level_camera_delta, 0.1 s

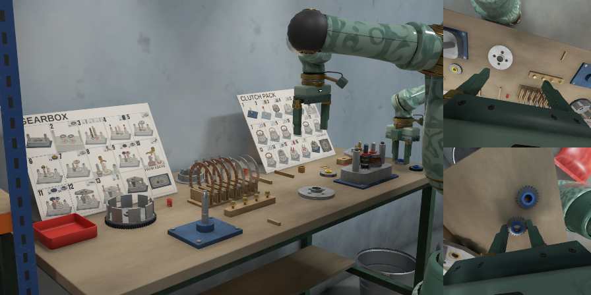R 644 428 1713, 1 100 -1, 52 -2 -85, 38. L 251 248 1361, -1 100 0, -74 0 -67, 110. Base. Camera 466, 0 22 98, 100 0 0

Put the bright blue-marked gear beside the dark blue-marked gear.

R500517499500500501462 L500500500 B500500500
